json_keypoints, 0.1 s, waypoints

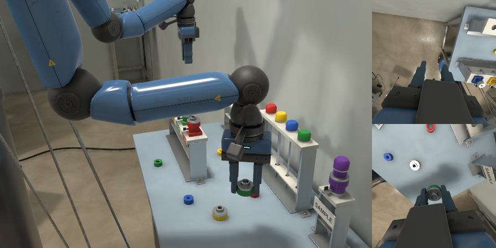R 448 -301 136, 0 0 -100, 90 -43 0, 35. L 506 411 225, 0 0 -100, -7 -100 0, 40. Base. Camera 191 -887 584, 20 88 -43, 97 -24 -4
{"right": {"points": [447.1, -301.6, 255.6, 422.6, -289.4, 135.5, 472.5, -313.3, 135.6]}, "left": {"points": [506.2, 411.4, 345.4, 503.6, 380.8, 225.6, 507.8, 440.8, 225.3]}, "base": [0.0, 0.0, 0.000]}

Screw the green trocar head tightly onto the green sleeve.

{"right": {"points": [442.1, -253.6, 272.3, 432.3, -251.9, 152.2, 452.7, -254.5, 152.3]}, "left": {"points": [506.1, 412.0, 345.4, 503.6, 381.4, 225.6, 507.8, 441.4, 225.2]}, "base": [0.3, 0.4, 0.000]}
